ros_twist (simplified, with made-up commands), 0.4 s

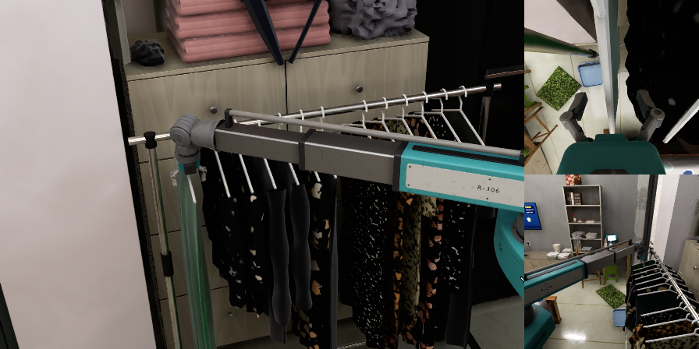R 836 -518 1032, 5 -30 -95, -99 -16 0, 67. Camera 756 1137 1928, -7 -88 -47, -99 10 -4

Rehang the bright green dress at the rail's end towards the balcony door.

twist: {linear: {x: -0.003, y: 0.008, z: 0.001}, angular: {x: 0.00, y: 0.00, z: 0.00}}
gripper: {position: 0.070}
